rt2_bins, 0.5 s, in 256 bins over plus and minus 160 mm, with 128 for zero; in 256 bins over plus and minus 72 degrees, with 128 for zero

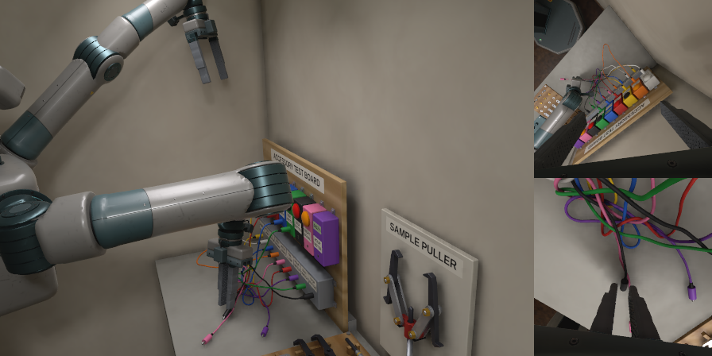R 515 -156 904, -20 -4 -98, 19 -98 0, 20. L 698 88 1486, 13 -19 -97, 82 57 0, 128. Base. Camera -49 -1100 1572, 59 76 -28, 78 -62 -6

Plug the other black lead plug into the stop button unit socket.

0 128 128 118 127 129 128 216 128 128 128 128 128 128 0 128 128 128
